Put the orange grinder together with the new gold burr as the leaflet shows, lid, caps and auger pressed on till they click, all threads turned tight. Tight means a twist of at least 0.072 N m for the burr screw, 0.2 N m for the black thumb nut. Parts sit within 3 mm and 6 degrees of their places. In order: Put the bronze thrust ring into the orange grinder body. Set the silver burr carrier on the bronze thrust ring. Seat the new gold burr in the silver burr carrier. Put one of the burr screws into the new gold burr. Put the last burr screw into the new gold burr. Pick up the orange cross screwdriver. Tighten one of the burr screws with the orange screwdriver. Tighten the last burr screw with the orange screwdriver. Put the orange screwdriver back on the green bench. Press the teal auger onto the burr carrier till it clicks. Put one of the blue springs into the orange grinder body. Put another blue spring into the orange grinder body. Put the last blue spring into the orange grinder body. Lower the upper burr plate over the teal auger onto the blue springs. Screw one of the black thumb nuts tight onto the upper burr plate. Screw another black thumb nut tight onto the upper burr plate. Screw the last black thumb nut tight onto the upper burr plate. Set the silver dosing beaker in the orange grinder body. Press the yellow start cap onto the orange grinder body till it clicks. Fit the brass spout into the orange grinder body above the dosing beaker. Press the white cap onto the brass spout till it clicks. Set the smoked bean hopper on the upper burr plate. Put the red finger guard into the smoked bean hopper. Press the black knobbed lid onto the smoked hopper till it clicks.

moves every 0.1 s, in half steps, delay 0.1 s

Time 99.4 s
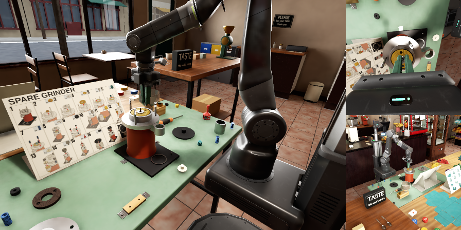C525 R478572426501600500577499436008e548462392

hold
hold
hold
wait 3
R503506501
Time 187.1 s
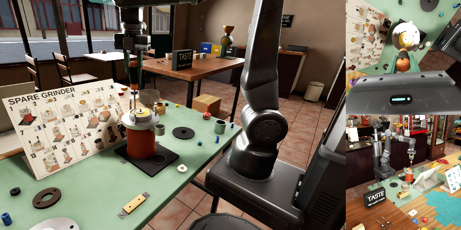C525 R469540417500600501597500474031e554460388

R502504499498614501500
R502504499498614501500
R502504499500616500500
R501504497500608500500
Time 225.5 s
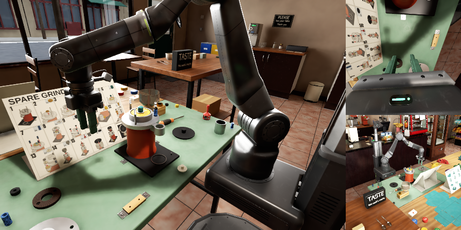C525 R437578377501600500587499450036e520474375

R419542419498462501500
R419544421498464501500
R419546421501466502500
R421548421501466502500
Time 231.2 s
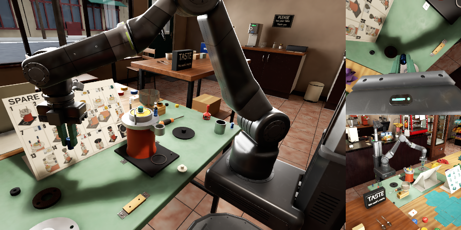C525 R431581370500600500600500495015e511481370

R575442568500508500500
R575444570502508499500
R575446570501508497500
R578448571499506498500
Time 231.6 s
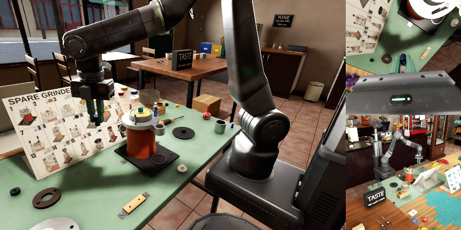C525 R447569385499600500599501489015e528470378

R579452573500506500500
R579458573502506499500
R573474569502506499500
R563492560
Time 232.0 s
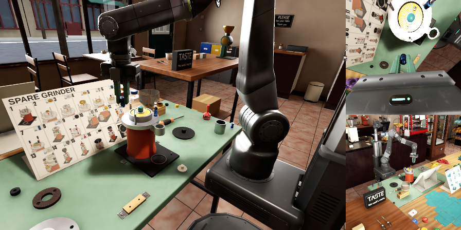C525 R464560401499600500599500485015e545462384

R539516537501502497500
R516530513
R501524502
hold
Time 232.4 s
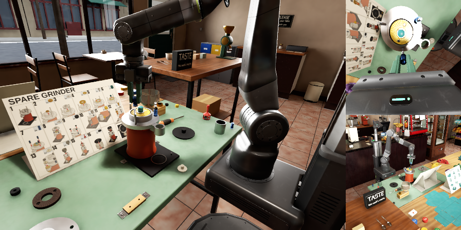C525 R471564407501600500599499483015e550461386

hold
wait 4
R502504499
R502510499499502503500
R503514501
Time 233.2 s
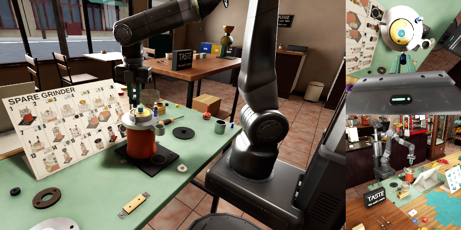C525 R471564407501600500599500483015e549461386

R503512501500500500500
R500514500
R502516499
R503522501
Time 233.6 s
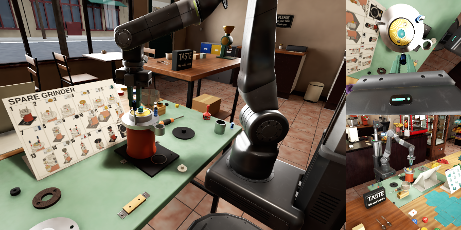C525 R470567407500600500598500483015e547462386

R503530501
R503540501
R502546499
R503540501
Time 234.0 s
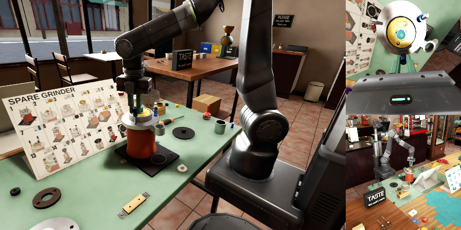C525 R471574407500600500598500483015e544463386

R503528501
R503518501
R502510499
R502504499
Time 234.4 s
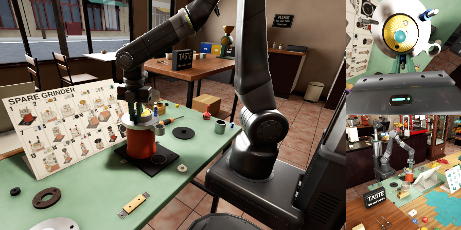C525 R471582407500600500598500483015e539464386

hold
R503500501
hold
R503500501500500500521
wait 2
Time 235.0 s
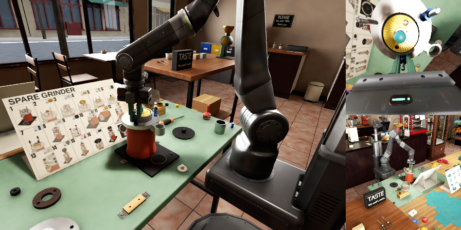C525 R471582407500600500598500483015e539464387

hold
R500496500
R500480500
R502462499
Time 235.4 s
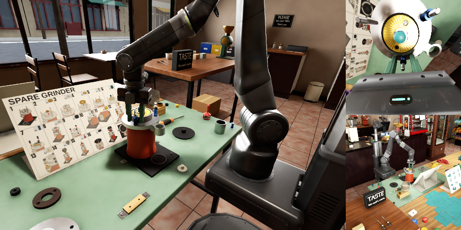C525 R470582407500600500598500483036e540464386

R503448501
R505438502
R516424509500496500500
R533420520500492500500
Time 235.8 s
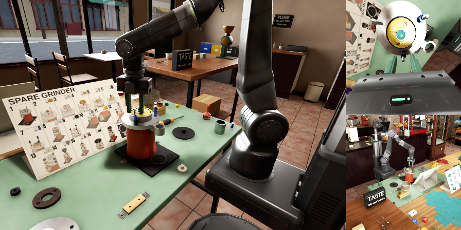C525 R471571407500600500598500483036e546462386

R564448540500488500500
R590482558500484500500
R603506564499482498500
R603516564499480498500
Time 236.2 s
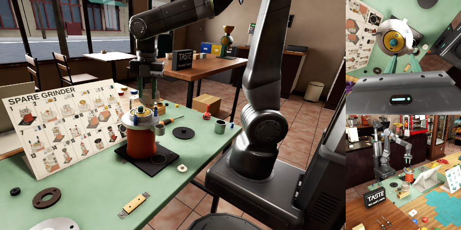C525 R486560417499600500600501493036e564458387

R600522563500478500500
R601526565502476499500
R601528565502474499500
R600530563502474499500
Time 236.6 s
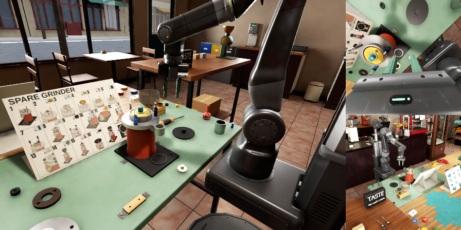C525 R506565429499600499600501508036e572458386

R600534563502474499500
R600536563501472497500
R599536563501472497500
R598538562502472499500
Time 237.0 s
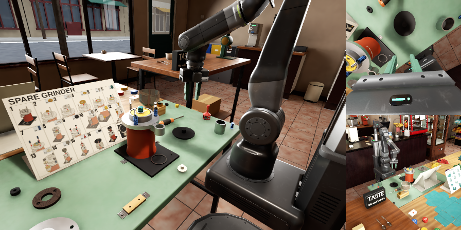C525 R528572443499600499596501528036e575458386

R598540562502472499500
R598540562503472497500
R596544562503474497500
R596546562501474497500
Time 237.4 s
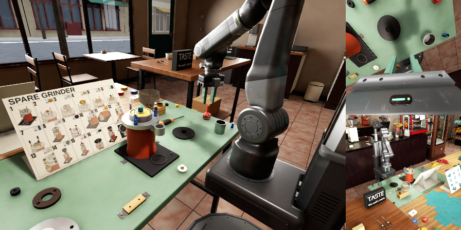C525 R549580456499600499588501548036e571458393

R596548562501474497500
R595550560502476499500
R595552559502478499500
R592556557501478497500
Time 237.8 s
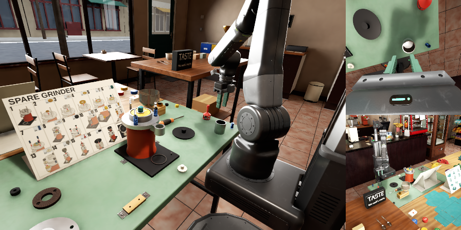C525 R570590470499600499577501563036e570461410

R586560553501480497500
R576564548501484497500
R553558533501488497500
R530546518502492499500
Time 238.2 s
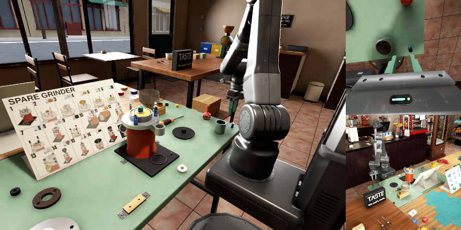C525 R589603481499600499567501574036e575468431

R513526506502496499500
hold
hold
R500500500
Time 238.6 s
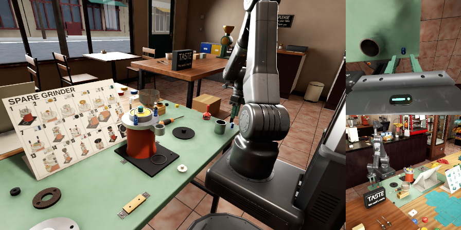C525 R593609484500600499565501576036e577472438

hold
hold
hold
R497500497
